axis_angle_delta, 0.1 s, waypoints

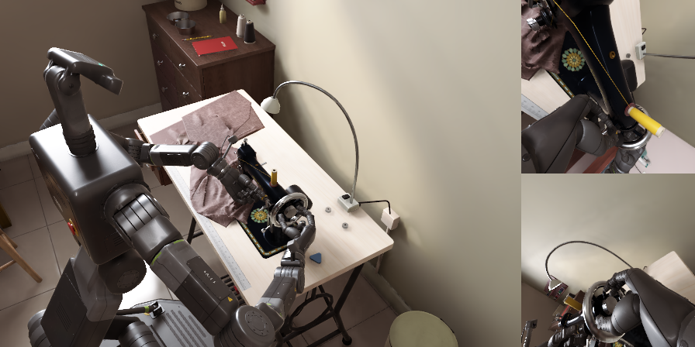R 441 -257 975, 26 97 0, 97 -26 0, 44, tips 14 17 125, 24 76 125, 6 76 125, -10 40 66, -21 39 60. L 428 -140 966, 14 -99 3, -36 -2 93, 4, tips 16 -32 124, 16 -58 124, 7 -44 66, -9 -40 59, -21 -40 53. Base. Camera -204 -904 1967, 47 57 -67, 77 -63 0

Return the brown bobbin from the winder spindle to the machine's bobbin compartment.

right position: -0.1 0.1 0.0; rotation: 0.10 0.97 0.20 0.8; thumb: 0.0 -0.1 -0.1; index: 0.1 0.1 0.0; middle: 0.0 0.0 0.0; ring: 0.0 0.0 -0.1; little: 0.0 0.0 0.0
left position: 0.4 2.2 0.0; rotation: -0.75 0.10 -0.65 0.2; gripper: 0.0; thumb: 0.2 -2.8 -1.1; index: 0.4 2.5 -1.1; middle: 0.0 0.0 -0.2; ring: -0.1 -0.1 -0.1; little: 0.0 -0.1 -0.1
base: 0.0 0.0 0.0
